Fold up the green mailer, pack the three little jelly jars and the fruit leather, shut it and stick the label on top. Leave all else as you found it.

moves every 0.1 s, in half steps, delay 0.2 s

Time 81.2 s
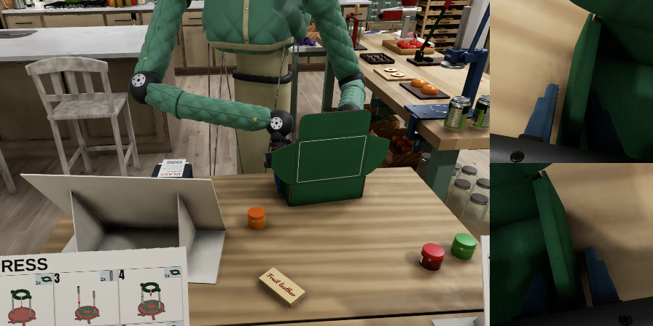C528 R527656496507589456401500485027e409593571 L584655505507589455401500484028e614616651

R483398539e467474489 L496394535
R470402542502502499509e461476494 L504386529500502503509
R442428537504504499500e444480506 L519388510501504507500
R416454531508506501526e426484519 L533390490502504509526
R392476528511508501500e414486532 L543392470502506509500
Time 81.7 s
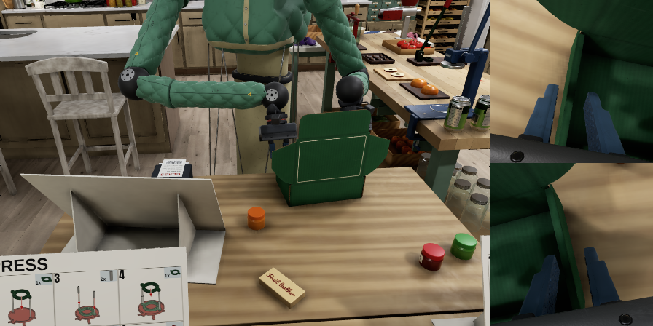C528 R521634505507589455401501487036e398587570 L585630511504588453401498486036e621611653

R382484526513508499514e408484540 L550396459502510509518
R378488527513510499500e406482545 L552404450502510509500
R375488530513510499500e406480550 L555414439502512509504
R376486528511510501500e408476553 L558440423502512506500
R379486529511508501500e414474554 L557470410503512503500
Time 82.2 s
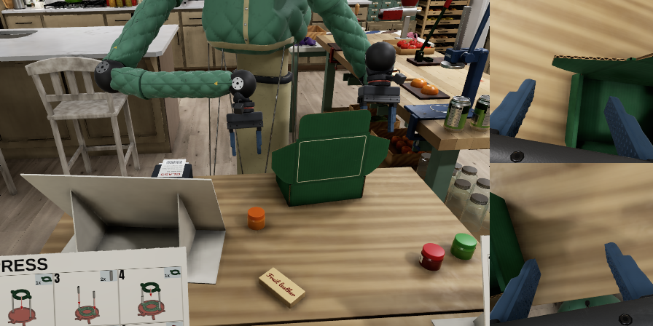C528 R491630511504593464400502494067e373583581 L598605499493589456401490494076e636606634

R376486528513510499500e414470556 L559502401503510500500
R375488527513510499500e415468561 L555528399503508497500
R375486527513510499500e421464561 L551546403503508495500
R379486529513508499500e426464562 L547556408502506493500
R377486530511510501500e428462563 L546566410502506493500
